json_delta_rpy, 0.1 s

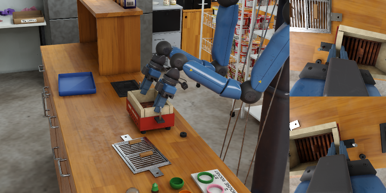R 490 -272 116, 45 -6 -89, -14 -99 0, 15. L 518 -72 114, 42 -6 -91, -13 -99 0, 15. Base. Camera 1221 1281 839, -39 -83 -40, -90 43 0

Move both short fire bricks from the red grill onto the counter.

{"right": {"position": {"x": 0.1, "y": -0.3, "z": 11.0}, "grip": 0.00}, "left": {"position": {"x": 0.0, "y": 0.0, "z": 7.8}, "grip": 0.00}}
